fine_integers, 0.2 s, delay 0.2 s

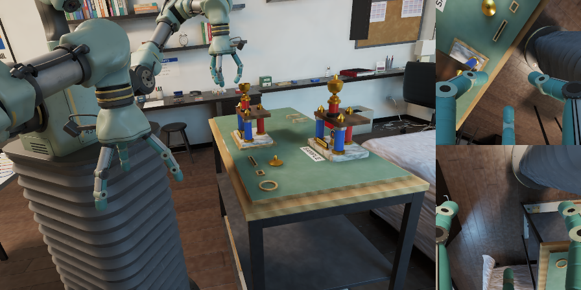R 356 -149 233, 0 0 -100, 0 100 0, 142, tips 0 -82 147, 71 41 147, -71 41 147. L 301 382 335, 0 1 -100, 17 -99 -1, 64, tips 0 39 147, 34 -20 147, -35 -20 147. Base. Camera 721 -455 463, -46 81 -37, 88 46 -10
35571,-14923,23253,-26,-31372,-47,14210,0,-8183,14668,7071,4081,14674,-7070,4080,14674,30090,38218,33505,-31238,-2646,5,6357,0,3945,14671,3439,-2033,14695,-3477,-1970,14697,0,0,0

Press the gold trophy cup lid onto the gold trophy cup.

35464,-14842,23306,-31,-31382,-19,14210,0,-8180,14669,7068,4079,14675,-7068,4079,14675,29972,38311,33511,-31244,-2648,-5,6358,0,3943,14667,3462,-2077,14691,-3480,-1948,14694,2698,-2755,494
